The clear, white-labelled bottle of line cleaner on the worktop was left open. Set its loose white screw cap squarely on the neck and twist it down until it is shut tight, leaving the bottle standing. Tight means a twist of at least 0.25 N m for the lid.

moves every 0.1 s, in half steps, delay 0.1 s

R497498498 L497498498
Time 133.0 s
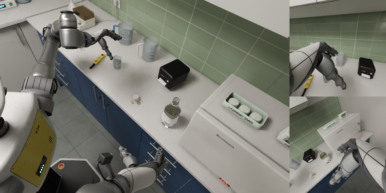C552 R509633301495559581599514495104t509490633i525612635m507613635r489613631e479645188 L476642438566575510481529406104t509510633i525388635m506387635r489387631e388652467

R497494498 L497494498
R497484498e500486500 L497482498e502482501
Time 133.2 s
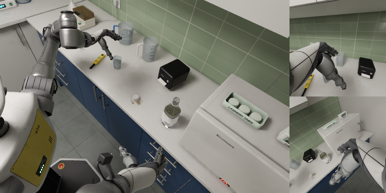C552 R509633301495559581599514495104t509490633i525612635m507613635r489613631e479645188 L476642438566575509481529406104t509510633i525388635m506387635r489387631e388652467

R498468499e502472501 L498468499e502466501
R497454498e502458501 L497454498e502454501
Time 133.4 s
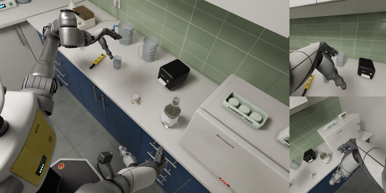C552 R509631301495559581599514495104t509490633i525612635m507613635r489613631e479644188 L476640438566575509481529406104t509510633i525388635m506387635r489387631e388651467

R497446498e502452501 L497444498e504448501
R497442498e502448501 L497440498e504444501
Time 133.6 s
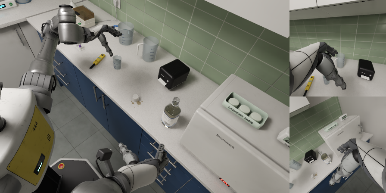C552 R509626301495559581599514495104t509490633i525612635m507613635r489613631e480640188 L476635438566575509481529406104t509510633i525388635m506387635r489387631e388647467

R498450499e502454501 L498448499e502450501
R498456499e500458500 L498456499e499454502
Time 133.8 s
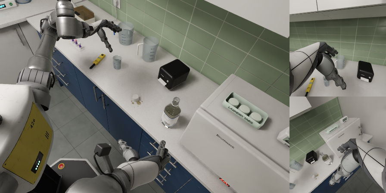C552 R509620301495559581599514495104t509490633i525612635m507613635r489613631e480634188 L476629438566575510481529406104t509510633i525388635m506387635r489387631e389641467

R497456498e500460500 L497456498e502454501
R498454496e500458500 L497454498e502454501
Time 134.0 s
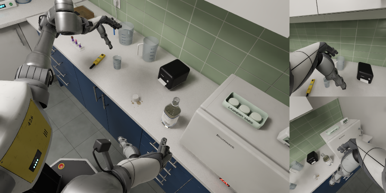C552 R509616302495559581599514495104t509490633i525612635m507613635r489613631e480629188 L476625438566575509481529406104t509510633i525388635m506387635r489387631e389637467

R497452498e500456500 L497452498e502452501
R497458498e500460500 L497456498e500456500
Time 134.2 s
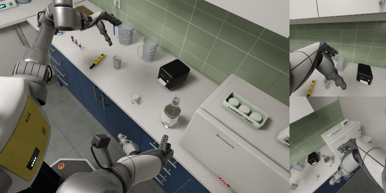C552 R509611301495559581599514495104t509490633i525612635m507613635r489613631e480625188 L476620438566575510481529406104t509510633i525388635m506387635r489387631e389632467

R497462498e500464500 L497460498e500460500
R497468498e500470500 L497468498e500466500
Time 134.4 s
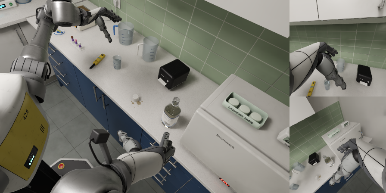C552 R509607301495559581599514495104t509490633i525612635m507613635r489613631e480620188 L476616438566575510481529406104t509510633i525388635m506387635r489387631e389627467

R497476498e500476500 L498478499e497472500
Re500488500
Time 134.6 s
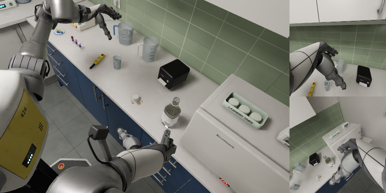C552 R509604301495559581599514495104t509490633i525612635m507613635r489613631e480617188 L476613438566575510481529406104t509510633i525388635m506387635r489387631e388624467

L497496498
hold
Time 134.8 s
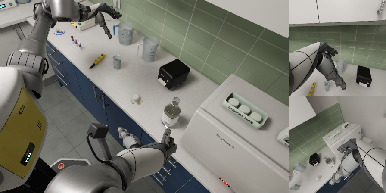C552 R509603301495559581599514495104t509490633i525612635m507613635r489613631e479615188 L476612438566575509481529406104t509510633i525388635m506387635r489387631e388622467

R498498499
hold
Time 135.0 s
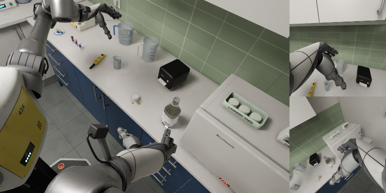C552 R509603301495559581599514495104t509490633i525612635m507613635r489613631e479615188 L476612438566575509481529406104t509510633i525388635m506387635r489387631e388622467

R497498498
Lr500507501
Lr499535497
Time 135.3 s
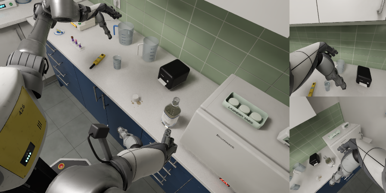C552 R509603301495559581599514495104t509490633i525612635m507613635r489613631e480615188 L476612438566575509481529406104t509510633i525388635m506387635r489387631e388622467

Li501500500r499564471
Lr500557450
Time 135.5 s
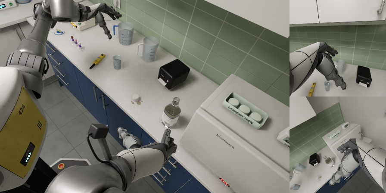C552 R509603301495559581599514495104t509490633i525612635m507613635r489613631e479615188 L476612438566575509481529406104t509510633i525388635m506387635r488402632e388622467

Lr499527449
Lr501505475
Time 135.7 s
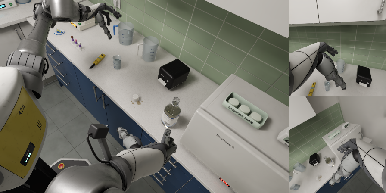C552 R509603301495559581599514495104t509490633i525612635m507613635r489613631e479615188 L476612438566575510481529406104t509510633i526388635m506387635r488452601e388622467

Lr502501492
Lr501500495
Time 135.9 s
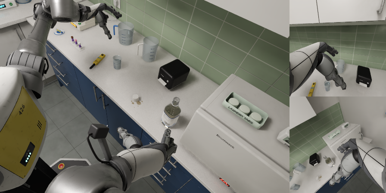C552 R509603301495559581599514495104t509490633i525612635m507613635r489613631e479615188 L476612438566575510481529406104t509510633i526388635m506387635r488457576e388622467

L500502500501502498500t501495501i500504501m500503500
L502512504501504498500t501492501i500507501m500507500e477508497
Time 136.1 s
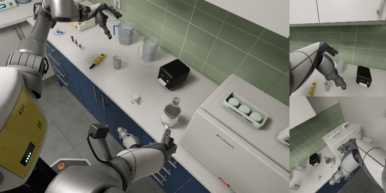C552 R509603301495559581599514495104t509490633i525612635m507613635r489613631e479615188 L476612438566575510481529406104t509510633i526388635m506387635r489458574e388622467

L506532515504510498500t502490500i500509500m500509500e455532490
L512554527505516496500t502490500i500510500m500510500e439572484
